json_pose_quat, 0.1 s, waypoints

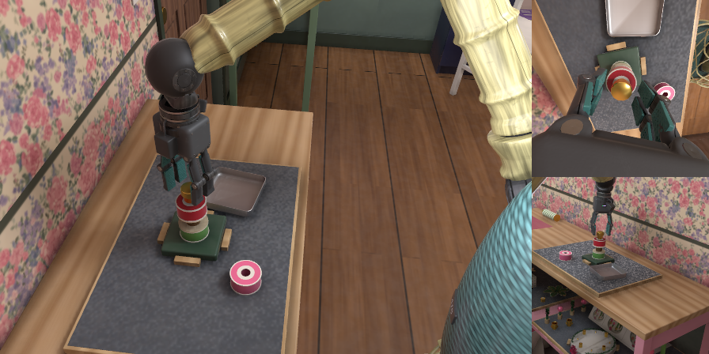R 702 -1 165, 0 0 -100, -96 27 0, 54. Camera 380 549 730, 23 -72 -66, -95 -32 2
{"arm": {"position": [0.702, -0.001, 0.165], "rotation": [0.001, -0.603, 0.798, 0.002], "gripper": 0.054}}

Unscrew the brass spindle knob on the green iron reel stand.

{"arm": {"position": [0.701, -0.001, 0.155], "rotation": [0.001, -0.602, 0.798, 0.002]}}
